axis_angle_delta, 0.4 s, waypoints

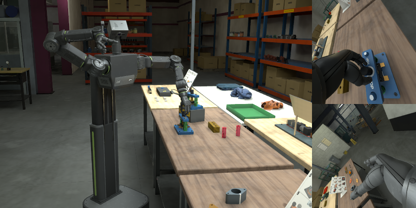R 381 -365 642, 96 14 -23, 6 -95 -30, 81, tips 13 -10 103, 18 89 104, 3 90 105, -11 90 102, -24 88 86. L 439 280 141, -20 8 -98, -91 34 22, 33, tips 12 -17 104, 20 -62 105, 5 -62 105, -8 -34 55, -18 -33 50. Base. Camera 1628 -1533 714, -61 76 -23, 78 62 0

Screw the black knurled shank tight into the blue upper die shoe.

right position: 0.1 0.0 0.0
left position: 0.2 0.1 0.0; rotation: 0.00 -0.01 1.00 58.1; gripper: 3.3; thumb: 0.1 0.0 0.0; index: 0.0 0.0 0.0; middle: 0.0 0.0 0.0; ring: 0.0 0.0 0.0; little: 0.1 0.0 0.0
base: 0.0 0.0 0.0
